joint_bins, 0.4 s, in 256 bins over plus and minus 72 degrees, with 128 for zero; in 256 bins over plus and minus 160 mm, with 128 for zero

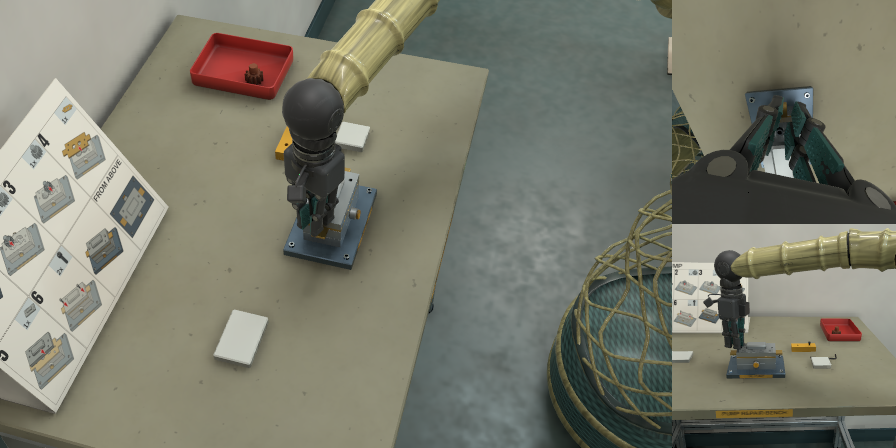R joints 114 1 60 60 126 79 1, 887 138 95, 0 0 -100, 74 -67 0, 14. Torso joints 504. Camera 931 1039 1132, -6 -65 -76, -100 8 0

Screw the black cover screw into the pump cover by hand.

125 132 138 134 118 132 48 32 127
